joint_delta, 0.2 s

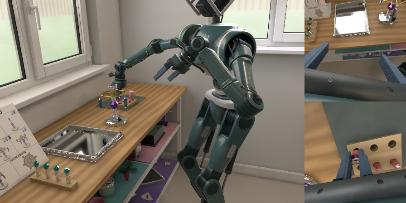R joints 57 69 -77 82 -107 66 61, 463 -480 73, 11 -9 -99, -69 -72 -1, 15. L joints 28 52 -3 144 -109 91 -1, 388 194 356, 59 -43 -68, -76 -60 -27, 110. Torso joints 434. Base. Camera 792 1293 660, -29 -90 -33, -95 31 -3

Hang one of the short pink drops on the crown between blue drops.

R533492511524460539547485 B500500500
